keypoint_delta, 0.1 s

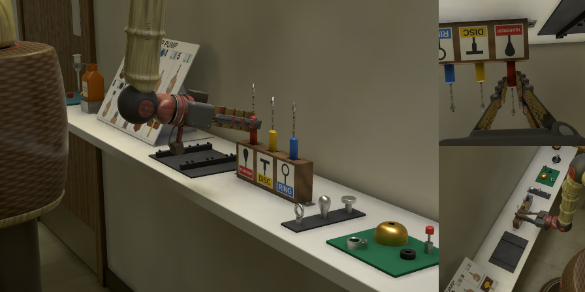R 62 346 1533, 83 26 50, -52 -1 86, 19. Camera 482, 0 25 97, 100 1 0

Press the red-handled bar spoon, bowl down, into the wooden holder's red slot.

R501521500489500515509500483
